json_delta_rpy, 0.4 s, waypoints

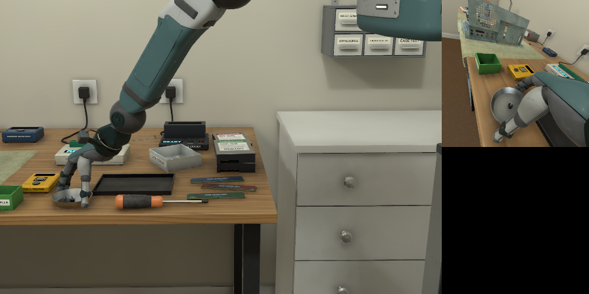R 704 -278 18, 27 22 -94, 64 -77 0, 96, tips 15 -11 123, 21 104 125, 5 106 125. Camera 378 842 444, -1 -96 -27, -100 1 0

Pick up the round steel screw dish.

{"arm": {"position": {"x": -0.2, "y": 0.3, "z": -0.1}, "rotation": {"roll": 0.3, "pitch": 0.2, "yaw": 0.0}, "grip": 0.90, "thumb": {"thumb_x": 0.1, "thumb_y": 4.2, "thumb_z": 0.7}, "index": {"index_x": 0.0, "index_y": -6.9, "index_z": 0.5}, "middle": {"middle_x": -0.5, "middle_y": -8.7, "middle_z": -0.3}}}
